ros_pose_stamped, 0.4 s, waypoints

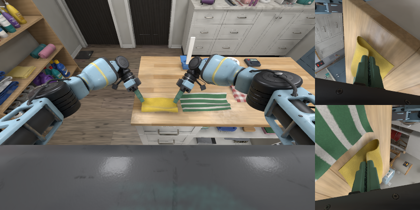R 503 -100 885, -54 49 -68, -78 1 63, 2. L 508 86 886, -54 -50 -67, 78 0 -63, 2. Base. Head 0 56. Camera 141 0 1379, 56 0 -83, 0 -100 0
right_pose: {position: {x: 0.5026, y: -0.0998, z: 0.8845}, orientation: {x: 0.583, y: -0.707, z: -0.397, w: 0.058}}
right_gripper: {position: 0.0019}
left_pose: {position: {x: 0.5084, y: 0.0855, z: 0.8861}, orientation: {x: -0.583, y: -0.705, z: 0.400, w: 0.053}}
left_gripper: {position: 0.0019}
base: {forward: 0.0000, left: 0.0000, turn_left: 0.000}
head: {pan: 0.000, tilt: 0.977}

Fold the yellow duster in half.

right_pose: {position: {x: 0.5048, y: -0.0998, z: 0.8814}, orientation: {x: 0.582, y: -0.707, z: -0.397, w: 0.058}}
right_gripper: {position: 0.0000}
left_pose: {position: {x: 0.5104, y: 0.0851, z: 0.8834}, orientation: {x: -0.582, y: -0.705, z: 0.401, w: 0.054}}
left_gripper: {position: 0.0000}
base: {forward: -0.0001, left: 0.0004, turn_left: 0.000}
head: {pan: 0.002, tilt: 0.977}
